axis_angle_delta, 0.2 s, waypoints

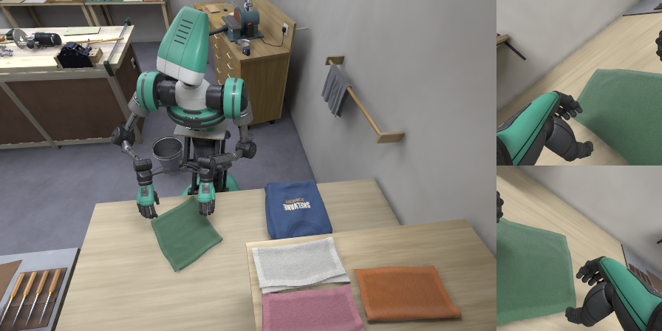R 492 -112 109, 4 8 -100, 98 17 5, 56, tips 14 11 124, 21 82 126, 4 82 125, -12 83 122, -27 85 110. L 455 106 112, 7 -7 -100, -98 -18 -6, 56, tips 15 -11 124, 21 -82 126, 4 -82 126, -13 -83 121, -27 -84 110. Base. Camera 1021 356 1126, -64 -5 -77, -10 99 2

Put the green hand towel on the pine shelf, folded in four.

right position: 0.1 0.0 -0.1; rotation: 0.53 0.85 -0.02 0.1; gripper: 5.6; thumb: 0.0 0.0 0.0; index: 0.0 0.0 0.0; middle: 0.0 0.0 0.0; little: 0.0 -0.1 0.0
left position: 0.1 0.0 -0.1; rotation: 0.55 0.83 0.02 0.1; gripper: 5.6; thumb: 0.0 0.0 0.0; index: 0.0 0.0 0.0; middle: 0.0 0.0 0.0; ring: 0.0 0.0 0.0; little: 0.0 0.1 0.0
base: 1.8 -6.0 6.9
